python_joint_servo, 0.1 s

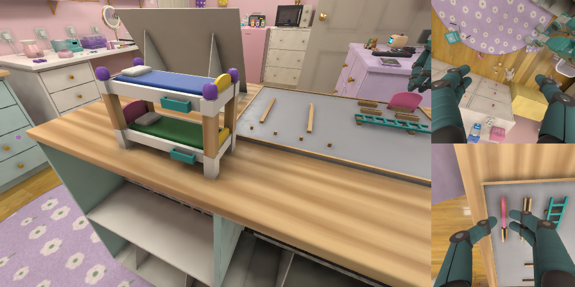R joints 47 97 -118 31 -11 68 -5, 137 -840 889, -1 0 -100, -34 94 0, 20, tips 0 -19 146, 12 18 146, -12 18 147. L joints 57 111 -33 123 -64 93 -104, 301 389 1097, 0 0 -100, -76 -65 0, 112, tips 0 66 145, 12 -64 147, -12 -64 147. Torso joints 485. Base. Head -46 35. Camera 170 -63 1058, 57 -59 -57, -72 -70 0
right.servo_j([0.824, 1.693, -2.064, 0.544, -0.187, 1.192, -0.096])
right.gripper.move(0.020)
right.move_thumb(0.000, -0.019, 0.146)
right.move_index(0.012, 0.018, 0.146)
right.move_middle(-0.012, 0.018, 0.147)
left.servo_j([0.993, 1.944, -0.574, 2.149, -1.119, 1.620, -1.814])
left.gripper.move(0.112)
left.move_thumb(0.000, 0.066, 0.145)
left.move_index(0.012, -0.064, 0.147)
left.move_middle(-0.012, -0.064, 0.147)
torso.move(0.485)
base.move(0.000, 0.000, 0.000)
head.move(-0.797, 0.612)

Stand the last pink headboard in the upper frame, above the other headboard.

right.servo_j([0.801, 1.675, -2.059, 0.534, -0.169, 1.184, -0.099])
left.servo_j([0.994, 1.943, -0.574, 2.149, -1.119, 1.621, -1.813])
left.gripper.move(0.113)
left.move_index(0.012, -0.065, 0.147)
left.move_middle(-0.012, -0.065, 0.147)
